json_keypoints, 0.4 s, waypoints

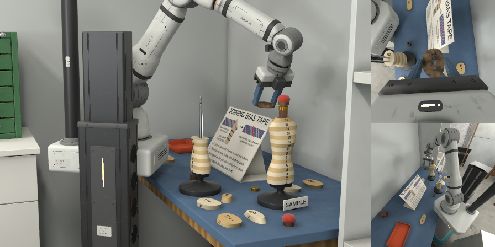R -10 -474 287, 44 29 -85, 54 -84 -1, 55. Base. Camera -1707 -550 495, 97 19 -17, 19 -98 1
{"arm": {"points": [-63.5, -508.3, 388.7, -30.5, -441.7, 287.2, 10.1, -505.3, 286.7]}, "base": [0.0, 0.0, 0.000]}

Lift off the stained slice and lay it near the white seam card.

{"arm": {"points": [-5.6, -605.2, 288.8, 31.3, -544.0, 187.0, 65.9, -599.6, 187.2]}, "base": [0.2, 0.0, 0.000]}
